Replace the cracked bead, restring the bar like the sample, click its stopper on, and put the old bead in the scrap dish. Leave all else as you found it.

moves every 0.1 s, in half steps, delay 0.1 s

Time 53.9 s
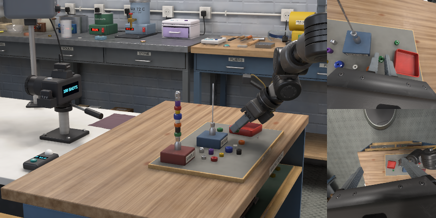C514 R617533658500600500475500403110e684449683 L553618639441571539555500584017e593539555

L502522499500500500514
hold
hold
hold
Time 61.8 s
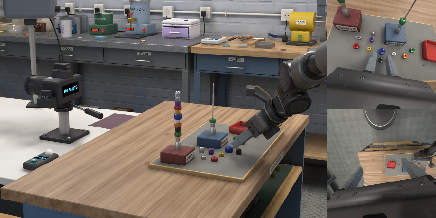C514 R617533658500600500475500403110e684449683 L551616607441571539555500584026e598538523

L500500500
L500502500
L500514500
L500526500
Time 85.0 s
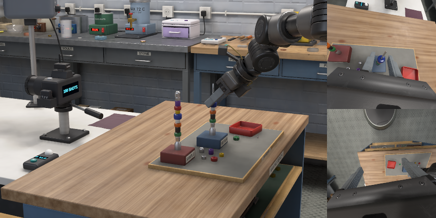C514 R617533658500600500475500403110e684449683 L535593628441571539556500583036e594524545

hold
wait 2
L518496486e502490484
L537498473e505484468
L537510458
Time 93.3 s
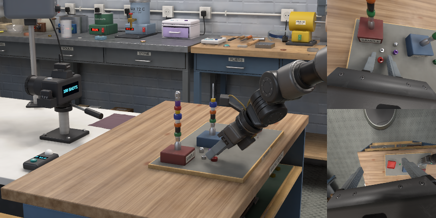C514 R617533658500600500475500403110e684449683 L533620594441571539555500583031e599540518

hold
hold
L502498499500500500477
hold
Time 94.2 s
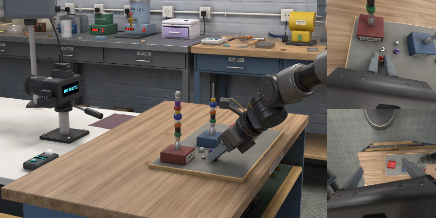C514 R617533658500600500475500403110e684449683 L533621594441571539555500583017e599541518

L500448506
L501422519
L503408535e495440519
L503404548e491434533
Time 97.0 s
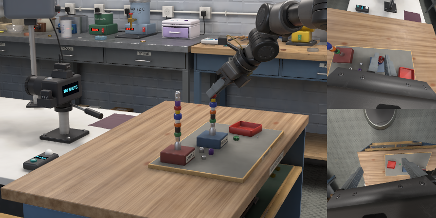C514 R617533658500600500475500403110e684449683 L535587628441571539555500583017e595519545

L500502500
hold
hold
hold
L520496486
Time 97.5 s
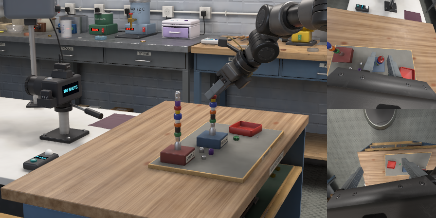C514 R617533658500600500475500403110e684449683 L535587628441571539555500583033e595519545

L539498472
L534514459
L512540453500500500493
L486568447e499542460
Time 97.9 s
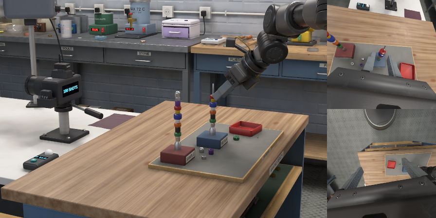C514 R618533658500600500475500403110e684449683 L541589622441571539555500583033e596521536

L469586448e501550463
L463594448e502558467
L468590450e500562472
L479572463e500548483
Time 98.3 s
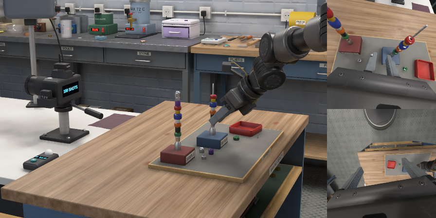C514 R617533658500600500475500403110e684449683 L534607611441571539555500583026e596533530

L490552480
L498528494
L497508499
hold
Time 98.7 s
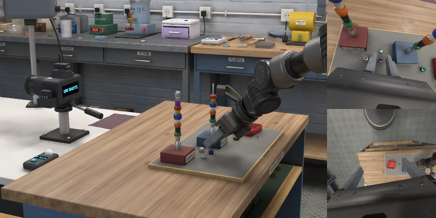C514 R617533658500600500475500403110e684449683 L532616607441571539555500583026e596537529

hold
L502514499
L500526500
L500526500
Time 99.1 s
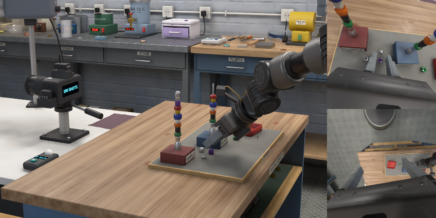C514 R617533658500600500475500403110e684449683 L532618607441571539555500583026e596539529

L501514502
hold
L500500500
L500500500500500500481
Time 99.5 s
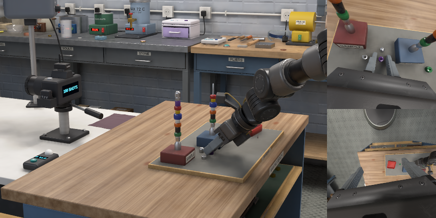C514 R617533658500600500475500403110e684449683 L532621607441571539555500583026e596540530

L500500500
hold
hold
hold
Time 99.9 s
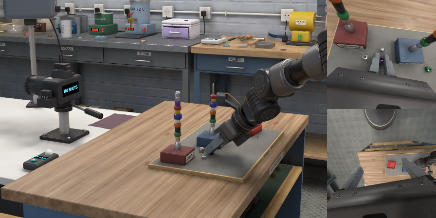C514 R617533658500600500475500403110e684449683 L532621607441571539555500583013e596540530

hold
L500478500
L501454502
L501426508
L504408516
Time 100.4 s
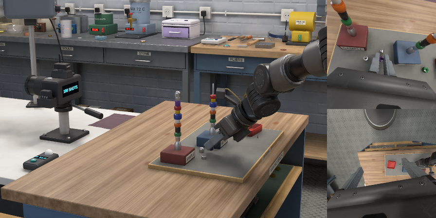C514 R617533658500600500475500403110e684449683 L532615607441571539555500583013e596535529

L504400522
L504402526e502436516
L503402529e504430522
L503402529
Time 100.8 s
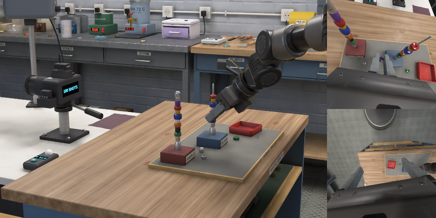C514 R617533658500600500475500403110e684449683 L533594612441571539555500583013e597522531

L505404530
L504410533
L506434549
L507464564
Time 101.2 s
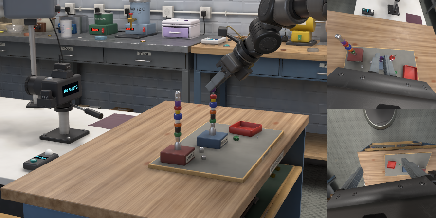C514 R617533658500600500475500403110e684449683 L534575619441571539555500583013e598511538

L506496554
L503514531
L502514512
hold
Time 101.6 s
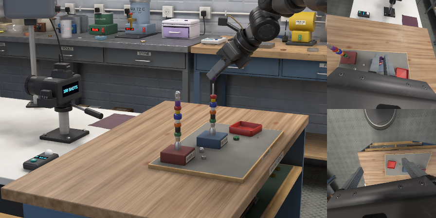C514 R617533658500600500475500403110e684449683 L535574628441571539555500583013e597511545

hold
hold
hold
hold
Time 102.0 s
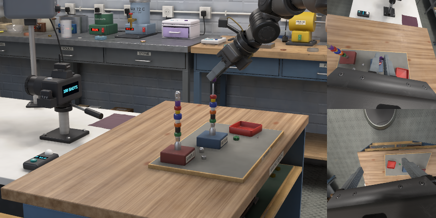C514 R617533658500600500475500403110e684449683 L535574628441571539555500583013e597511545

L498508501
L500516500
L500526500
L500534500
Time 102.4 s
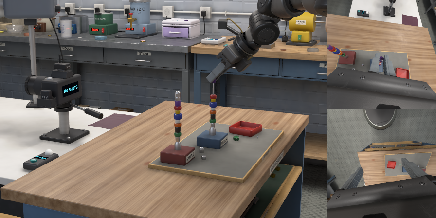C514 R617533658500600500475500403110e684449683 L535576628441571539555500583013e596513545

L500536500
L500528500
L502518499
L502510499502500499515e500500500
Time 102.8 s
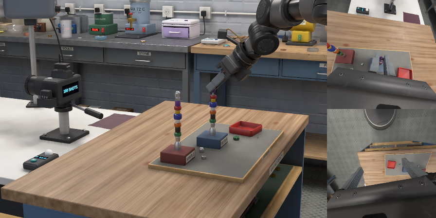C514 R617533658500600500475500403110e684449683 L535583628441571539555500583013e595517545

hold
hold
hold
hold
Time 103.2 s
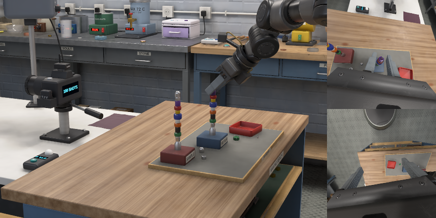C514 R617533658500600500475500403110e684449683 L535584628441571539555499583028e595517545

L500500500
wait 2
L519498488
L537498473
L531510458
L513528450500500500497
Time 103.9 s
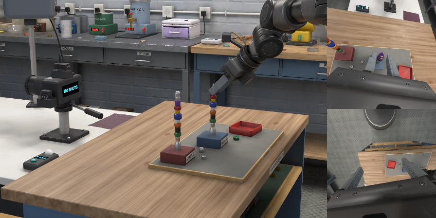C514 R617533658500600500475500403110e684449683 L539584625441571539555500583028e596516539

L487554443
L467570438
L458578435
L458576435
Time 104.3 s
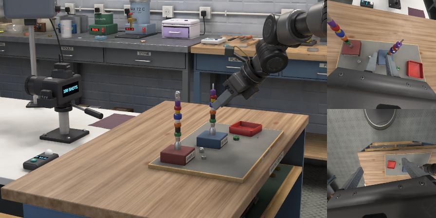C514 R617533658500600500475500403110e684449683 L536596612441571539555500583025e596526529

L460578434e506548466
L464574439
L475562458
L488546479
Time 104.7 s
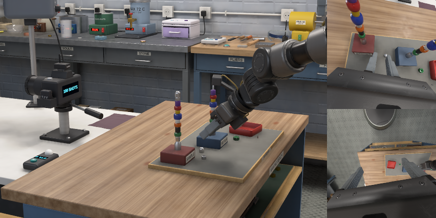C514 R617533658500600500475500403110e684449683 L528612599442571539555500583025e597536523

L495524493
hold
hold
hold
